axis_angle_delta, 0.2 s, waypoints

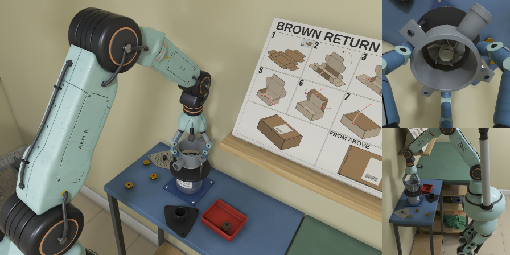R 479 -8 180, 0 0 -100, -7 100 0, 91, tips 0 -55 147, 46 26 147, -46 26 146. Base. Camera -158 -442 834, 66 46 -59, 59 -81 4

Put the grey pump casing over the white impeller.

position: 0.0 0.1 0.0; rotation: -0.95 0.31 0.00 0.5; gripper: 7.7; thumb: 0.0 2.4 -0.3; index: -2.9 -1.8 -0.6; middle: 3.0 -1.7 -0.7
base: 0.0 0.0 0.0
